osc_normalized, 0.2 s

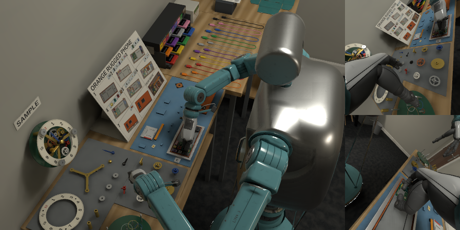R 367 -38 14, 0 0 -100, -1 100 0, 7, tips 18 31 107, 18 62 108, 6 44 65. L 422 302 149, 0 0 -100, -77 64 0, 96, tips 15 12 123, 21 -106 124, 4 -106 125. Base. Camera 88 891 1253, 24 -64 -73, -94 -34 -1

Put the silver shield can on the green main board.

[0.000, 0.000, 0.000, 0.000, 0.000, 0.000, 1.00, 0.000, 0.000, 0.000, -0.005, 0.007, -0.001, 0.000, 0.000, 0.000, 0.000, 0.000, 0.000, 0.000, 0.000, 0.000, -1.00, 0.000, 0.000, 0.000, 0.000, 0.000, 0.000, 0.000, 0.000, 0.000, 0.000, 0.000, 0.000]
